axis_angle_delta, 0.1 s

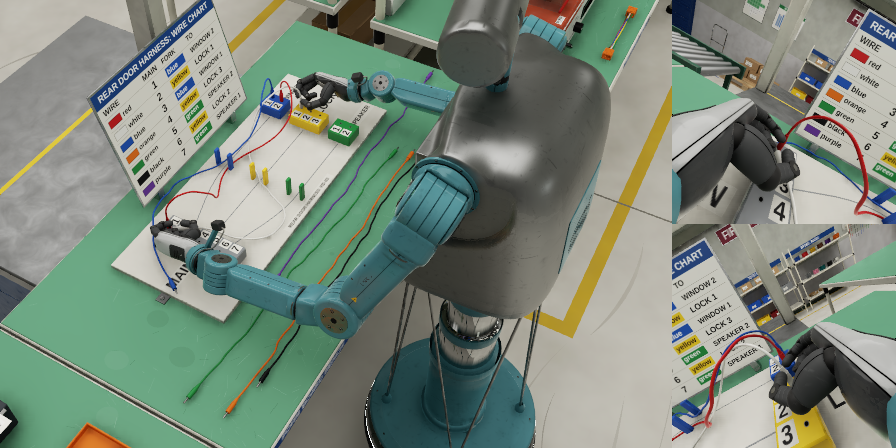R 599 -233 67, 52 79 -34, 84 -55 1, 3, tips 18 34 106, 18 60 108, 6 43 73. L 628 232 68, 51 -79 -34, -84 -54 -1, 5, tips 18 -32 107, 18 -62 108, 6 -43 74. Base. Camera -252 1070 1443, 32 -56 -77, -87 -49 -1

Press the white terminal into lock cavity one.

right position: 0.0 -0.2 -0.2; gripper: 0.0; thumb: 0.0 0.4 0.0; index: 0.1 -0.5 0.0; middle: 0.0 0.0 0.0
left position: 0.0 0.0 0.0; gripper: 0.5; thumb: 0.1 0.0 0.0; index: 0.0 0.0 0.0; middle: 0.0 0.0 0.0
base: 0.0 0.0 0.0
